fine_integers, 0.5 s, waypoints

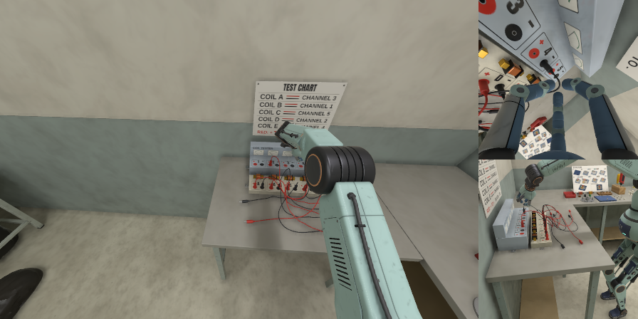R 713 -104 159, 30 -63 -72, 33 -64 70, 15, tips 0 -14 146, 14 8 147, -14 8 147. Base. Camera 56 215 691, 75 5 -66, 6 -100 0
71273,-10359,15889,23144,5564,1998,1452,0,-1444,14628,1373,759,14692,-1371,756,14665,0,0,0

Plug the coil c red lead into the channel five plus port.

66570,-11081,20772,23163,10715,1262,1507,0,-1561,14666,1356,762,14694,-1354,758,14657,-6,-1,0
